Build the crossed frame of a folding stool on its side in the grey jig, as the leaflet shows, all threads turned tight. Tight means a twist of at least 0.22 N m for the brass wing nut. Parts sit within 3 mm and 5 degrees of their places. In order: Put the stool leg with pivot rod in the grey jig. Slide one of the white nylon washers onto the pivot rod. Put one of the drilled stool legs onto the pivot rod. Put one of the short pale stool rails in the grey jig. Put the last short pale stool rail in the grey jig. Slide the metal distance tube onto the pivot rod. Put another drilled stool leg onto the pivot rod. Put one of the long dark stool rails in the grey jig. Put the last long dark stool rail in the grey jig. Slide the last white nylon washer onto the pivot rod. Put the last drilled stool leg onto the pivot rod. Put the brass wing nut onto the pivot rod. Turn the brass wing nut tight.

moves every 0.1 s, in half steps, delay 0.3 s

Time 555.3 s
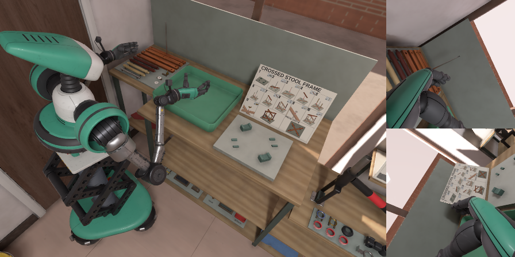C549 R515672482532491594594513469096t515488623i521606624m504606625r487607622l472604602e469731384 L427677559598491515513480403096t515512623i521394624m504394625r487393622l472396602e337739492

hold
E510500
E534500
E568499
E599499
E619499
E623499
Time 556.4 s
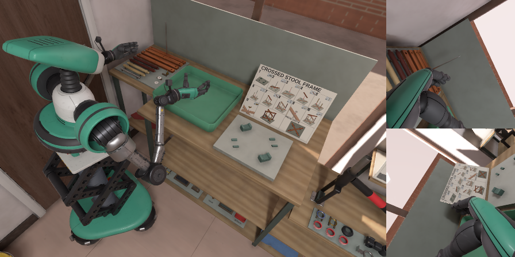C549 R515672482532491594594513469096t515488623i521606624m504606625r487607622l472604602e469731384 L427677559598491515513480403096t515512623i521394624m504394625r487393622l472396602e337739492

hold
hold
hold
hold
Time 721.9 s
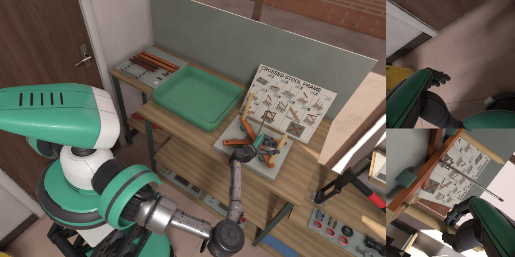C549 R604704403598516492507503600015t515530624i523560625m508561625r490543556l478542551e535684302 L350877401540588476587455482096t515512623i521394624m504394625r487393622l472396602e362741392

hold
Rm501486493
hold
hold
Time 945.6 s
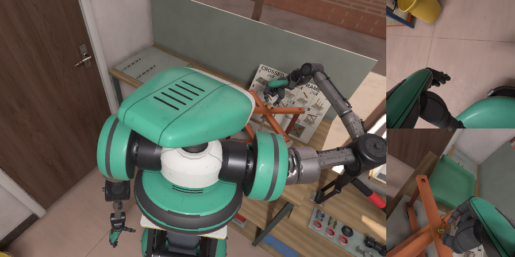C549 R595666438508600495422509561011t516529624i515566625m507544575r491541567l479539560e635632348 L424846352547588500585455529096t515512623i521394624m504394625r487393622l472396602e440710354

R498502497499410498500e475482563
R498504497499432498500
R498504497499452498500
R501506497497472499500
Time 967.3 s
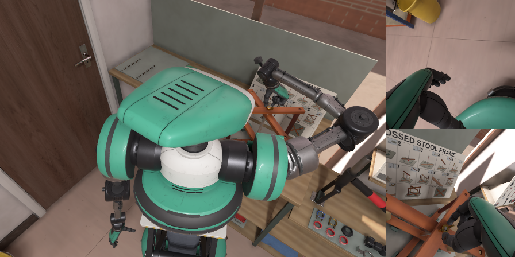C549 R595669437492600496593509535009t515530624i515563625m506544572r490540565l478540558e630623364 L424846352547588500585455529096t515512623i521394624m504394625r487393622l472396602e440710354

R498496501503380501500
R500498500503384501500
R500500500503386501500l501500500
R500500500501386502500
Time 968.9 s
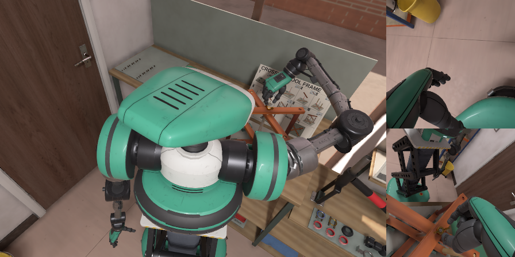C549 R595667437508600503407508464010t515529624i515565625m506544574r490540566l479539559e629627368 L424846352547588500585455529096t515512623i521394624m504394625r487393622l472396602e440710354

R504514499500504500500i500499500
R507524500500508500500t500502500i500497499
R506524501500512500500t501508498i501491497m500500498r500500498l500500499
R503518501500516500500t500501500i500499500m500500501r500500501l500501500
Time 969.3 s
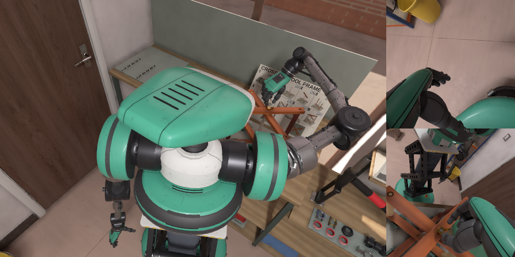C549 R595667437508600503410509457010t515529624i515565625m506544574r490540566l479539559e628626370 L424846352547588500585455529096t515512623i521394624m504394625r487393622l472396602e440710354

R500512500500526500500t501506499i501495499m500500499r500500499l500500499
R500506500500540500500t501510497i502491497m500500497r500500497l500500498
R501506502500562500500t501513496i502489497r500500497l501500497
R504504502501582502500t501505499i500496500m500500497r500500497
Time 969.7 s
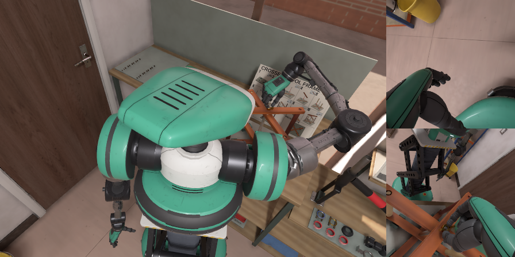C549 R596671437508600503407509463003t516533623i516559624m506544573r490540565l479539559e629628368 L424846352547588500585455529096t515512623i521394624m504394625r487393622l472396602e440710354

R508504502501600502500t501498501i499499500m500500497r500500497l501501498e522510426
R510504500498612501500t501493502i499502500m500500497l500500498
R508506502499616503500t501492502i499503500m500500497r500500497l500500498
R508506502501618502500t501491502i499504501r500501499l500501499
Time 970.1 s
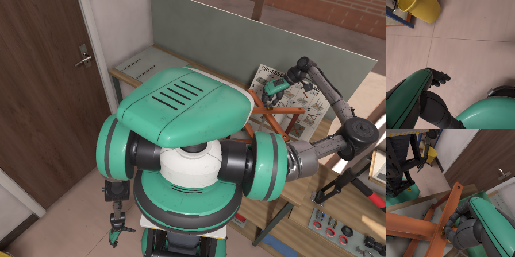C549 R595672437509600499401509506000t515542621i517555623m506544570r490540563l479539556e632630359 L424847352547588500584455529096t515512623i521394624m504394625r487393622l472396602e440710354

R508504502500616500500t501490503i499505502m500500501l500501500
R507504500500614500500t500490503m500500502r500501502l500500502
R507504500500614500500m500500503
R504506499500612500500t500495502i499503501m500500503r500500503l500499502
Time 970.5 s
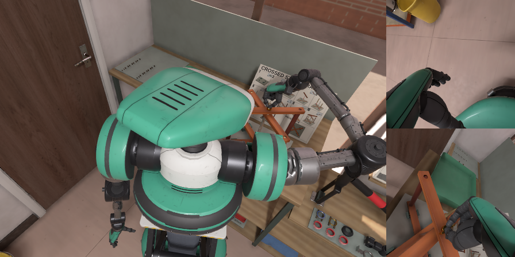C549 R595672437506600493430509570000t515542621i517556623m506544567r490540560l479540554e635633345 L424847352547588500585455529096t515512623i521394624m504394625r487393622l472396602e440710354

R503506501500590500500l500499502e497482527
R498500501500464500500m500500502r500499502
Ri500499500
Ri500500499l501500501
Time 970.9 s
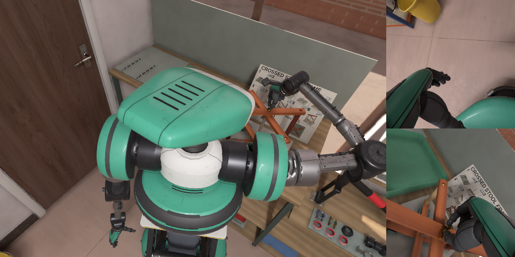C549 R596672437499600491515509598003t514534623i516560625m507544570r490541562l478540556e636633344 L424846352547588500585455529096t515512623i521394624m504394625r487393622l472396602e440710354

Rm500500501r500500501
Ri500501500
R500502500500506500500t500497501i500502501m500500502r500500502l500500502
R499504498502522499500t500496501
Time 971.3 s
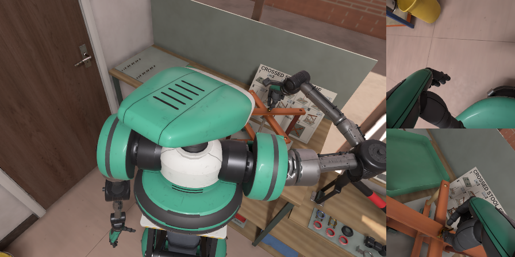C549 R596672437500600490500510600004t515534624i516561625m507544572r490540564l478539558e636633343 L424846352547588500585455529096t515512623i521394624m504394625r487393622l472396602e440710354

R498506497502534499500
R498508497500540500500t501496501
R499508498498540501500t502496501
R497506499498540501500t503495501
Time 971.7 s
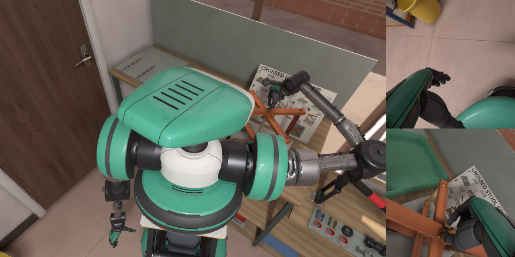C549 R596672437499600491507509599005t514533624i516563625m507544573r490540565l479539559e636633343 L424846352547588500585455529096t515512623i521394624m504394625r487393622l472396602e440710354

R496504501500540500500t505495501
R494504499500540500500t505494501
R493504497500540500500t506494502
R493504497499538498500t507492502
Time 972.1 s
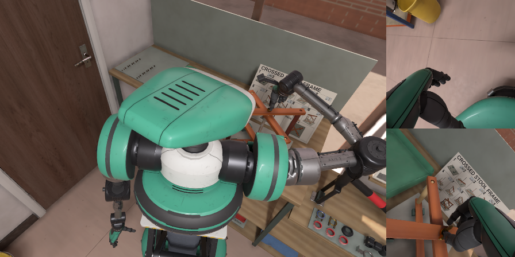C549 R596672437497600492531509595005t512533624i516563626m507544574r490540566l479539560e635632346 L424846352547588500585455529096t515512623i521394624m504394625r487393622l472396602e440710354

R492504498499538498500
R493504500498540501500t508490503
R493504500498534501500
R492504498t508488503i499500500
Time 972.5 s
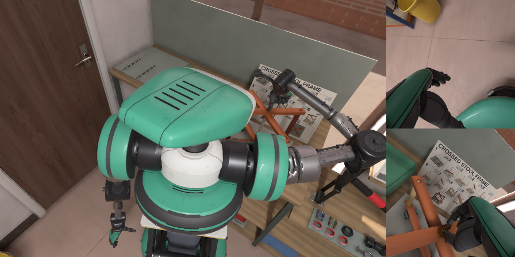C549 R597672437495600493560508580004t512534623i516563626m507544574r490540566l479539560e634630351 L425846352547588500585455529096t515512623i521394624m504394625r487393622l472396602e440710354

hold
Rt505488502
Ri500498499
Rt497503499
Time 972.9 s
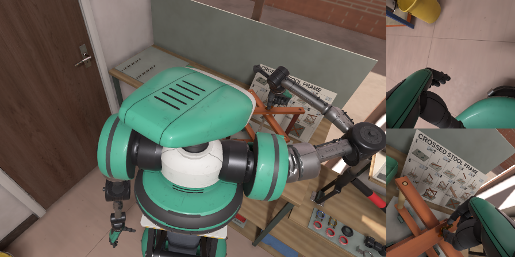C549 R597672437493600494576509565005t516534624i516564626m507544574r490540566l479539560e633628356 L425846352547588500585455529096t515512623i521394624m504394625r487393622l472396602e440710354

Rt495507498
R500498500500510500500t495508499
R497496502502526499500t497505499
R495496503502536499500
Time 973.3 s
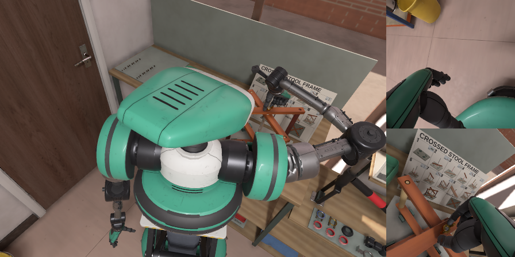C549 R596673437493600494576509565016t521522626i515563625m507544574r490540566l479539560e633628356 L424846352547588500585455529096t515512623i521394624m504394625r487393622l472396602e440710354

R498498501500538500500t500502499
R500500500498538501500t501502499
R500500500500538500500
R500498500500538500500t502503500
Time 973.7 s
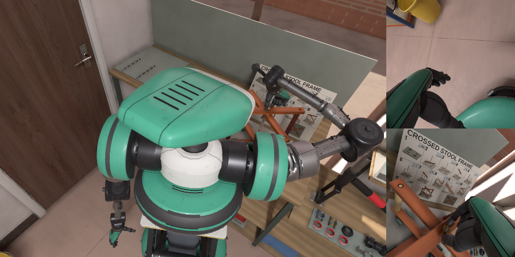C549 R595672437493600496585508552009t514529625i515563625m507544574r490540566l479539560e632627360 L424846352547588500585455529096t515512623i521394624m504394625r487393622l472396602e440710354

R499498498500536500500
R499500498498536501500i500499500
R500500500498538501500e487486523
R500500500500528500500
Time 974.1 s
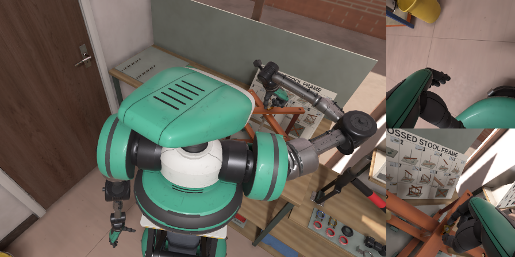C549 R595672437492600498595508530009t514529624i515563625m507544574r490540566l479539560e629626366 L424846352547588500585455529096t515512623i521394624m504394625r487393622l472396602e440710354

R500498500500512500500
hold
Rt502502499
R500500500
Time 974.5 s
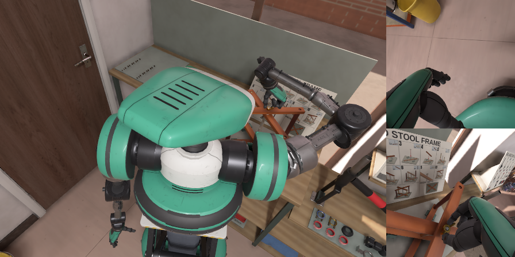C549 R595672437491600500600509503008t514530625i515563625m507544574r490540566l479539560e627624370 L424846352547588500585455529096t515512623i521394624m504394625r487393622l472396602e440710354

R500496500500490500500t502500499i499501500e500488493
R501488502499472498500e504480481
R501480502500448500500e514490464
R500476500500424500500t501500500i500501500e523506448
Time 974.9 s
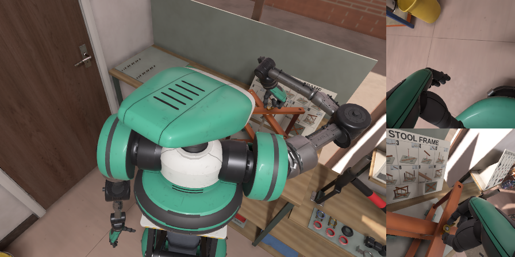C549 R595672437491600500600509501008t515530624i515563625m507544574r490540566l479539560e627624370 L424846352547588500585455529096t515512623i521394624m504394625r487393622l472396602e440710354

R500478500500404500500t500499501
R500482500502390499500t499499501
R500488500502384499500
R500494500502380499500t499499500
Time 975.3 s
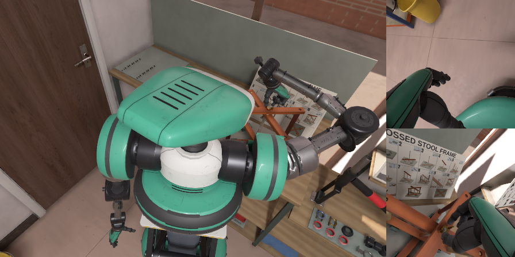C549 R595669437492600496593509536009t516530624i515564625m507544574r490540566l479539560e630622363 L424846352547588500585455529096t515512623i521394624m504394625r487393622l472396602e440710354

R498498501501380502500
R498498501501384502500
R500498500503386501500
R500500500503386501500
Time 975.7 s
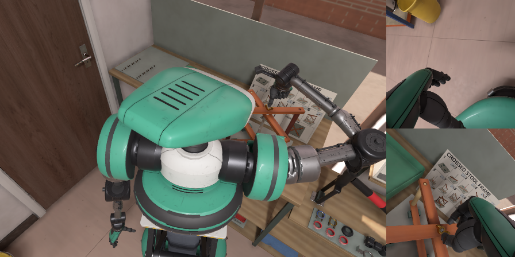C549 R595666437497600491546509589010t516529625i515564625m507544574r490540566l479539560e635630348 L424846352547588500585455529096t515512623i521394624m504394625r487393622l472396602e440710354

R498500501501384502500
R498500501500382500500e492480549
R497500499500382500500
R497498499500384500500
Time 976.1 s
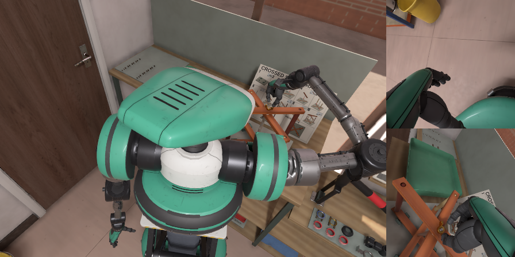C549 R595666437506600492453510588011t515528624i515564625m507544574r490540566l479539560e635633344 L424846352547588500585455529096t515512623i521394624m504394625r487393622l472396602e440710354

R496500498498392501500
R498500497498404501500e474484569
R499502498499422498500
R499506498499444498500e481486540
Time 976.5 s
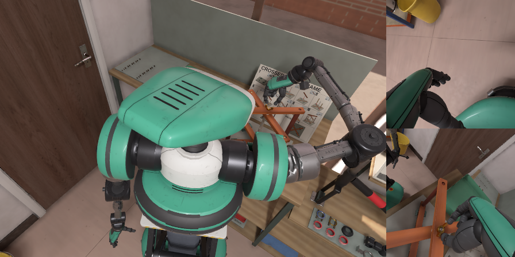C549 R595666437510600499403510521011t515528624i515564625m507544574r490540566l479539560e633629357 L424846352547588500585455529096t515512623i521394624m504394625r487393622l472396602e440710354

R499508498497464499500
R500502500499484498500
hold
R500500500500500500500
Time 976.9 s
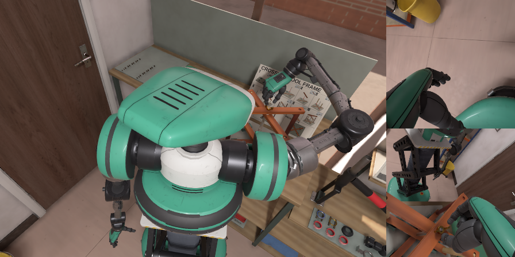C549 R595666437508600503406509468011t515528624i515564625m507544574r490540566l479539560e629626368 L424846352547588500585455529096t515512623i521394624m504394625r487393622l472396602e440710354

hold
hold
R503510498500504500500t500503499i500498499
R505522497500508500500t500507498i501493498m500500499r500500499l500500499
R503524498500510500500t500503500i500498500m499500500r499500500
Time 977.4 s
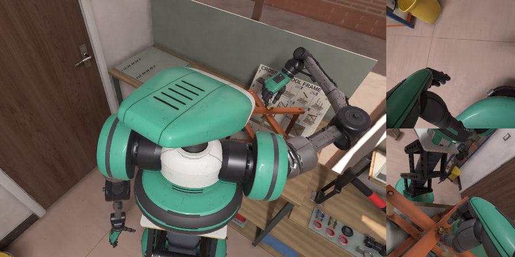C549 R595667437508600504410509457011t515528624i515564625m507544574r490540566l479539560e628626370 L424846352547588500585455529096t515512623i521394624m504394625r487393622l472396602e440710354

R502518499500514500500t501507499i501494499m500500499r500500499l500500498
R500512500500518500500t501511497i502489497m500500497r500500497l501500497
R498506501500522500500t500497501i500503501m500500501r500500501l500500501
R500504500500528500500i499506501
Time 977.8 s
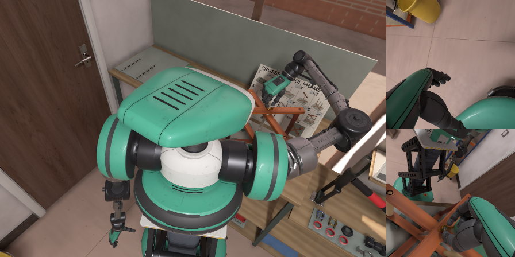C549 R596671437508600503408509462004t515533623i516560624m506544573r490540565l479539559e629627368 L424846352547588500585455529096t515512623i521394624m504394625r487393622l472396602e440710354

R503504501500534500500t500492502i498508502m500500502r500500502l500500502
R503502501500542500500t501494501i498508502m500500501
R501500502501550502500t500498500
R500498500501556502500t500501500i499501500
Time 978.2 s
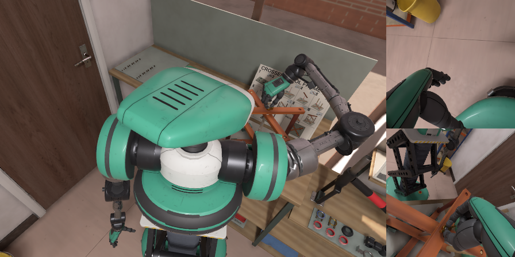C549 R595672437509600502403509477003t514533624i516558624m506544574r490540565l479539559e630628365 L424846352547588500585455529096t515512623i521394624m504394625r487393622l472396602e440710354

R500498500500560500500i500498500e513502455
R501498502500564500500
R501498502501566502500i500497499
R501498502501568502500t501502500
